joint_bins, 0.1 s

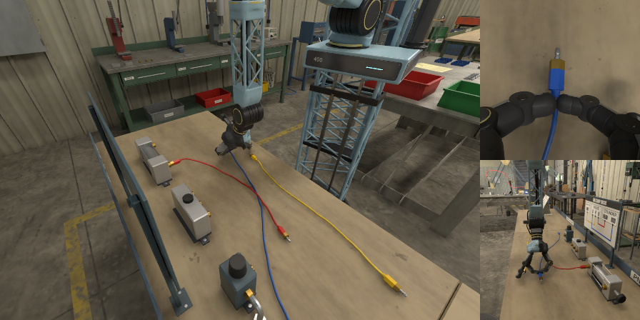R joints 13 61 0 120 91 -32 85, 493 -252 883, -16 -51 -85, -98 18 7, 0, tips 0 -16 159, 30 104 172, 0 5 162, -30 99 175. Torso joints 738. Base. Camera 1070 328 1439, -60 -53 -60, -66 75 -1

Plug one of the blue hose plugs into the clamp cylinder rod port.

129 122 126 134 110 133 135 1 128 128 128 128 128 128 128 128 128 128 126 128 128 128 128 128
